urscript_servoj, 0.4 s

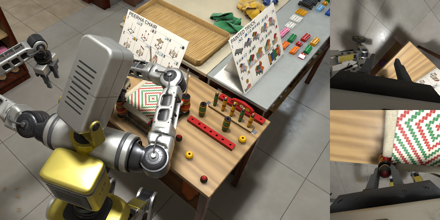R joints 102 -3 -103 79 105 -78 84, 411 92 873, 0 1 -100, -8 -100 -1, 31. L joints 130 83 -117 115 -80 99 -55, 349 379 942, 0 0 -100, 100 5 0, 54. Torso joints 319. Base. Camera -367 -395 1899, 59 20 -78, 32 -95 0
servoj([1.7827, -0.0540, -1.7983, 1.3850, 1.8261, -1.3687, 1.4695]) # right
rq_move(184) # right
servoj([2.2621, 1.4418, -2.0403, 2.0145, -1.4000, 1.7282, -0.9521]) # left
rq_move(130) # left
set_torso([0.319])
set_base([0.000, 0.000, 0.0000])

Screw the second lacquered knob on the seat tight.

servoj([1.8345, -0.0679, -1.8637, 1.3786, 1.9027, -1.3192, 2.3256]) # right
rq_move(255) # right
servoj([2.2626, 1.4402, -2.0400, 2.0141, -1.3992, 1.7286, -0.9512]) # left
set_base([0.000, 0.000, -0.0002])
